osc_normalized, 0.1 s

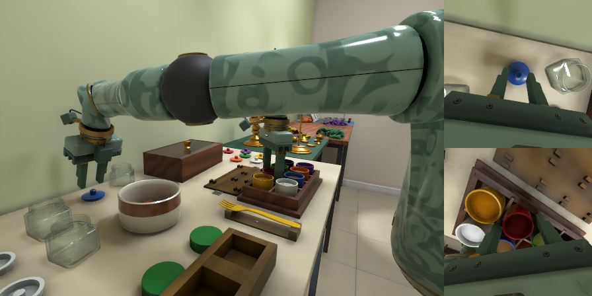R 438 62 58, 0 0 -100, 85 -53 0, 66. L 710 449 50, 33 8 -94, 23 -97 0, 34. Base. Camera 104 594 265, 69 -69 -22, -70 -71 3

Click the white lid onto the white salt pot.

[0.043, -0.043, 0.052, 0.000, 0.000, 0.000, -0.19, 0.000, 0.000, 0.000, 0.000, 0.000, 0.000, 0.39, 0.000, 0.000, 0.000]
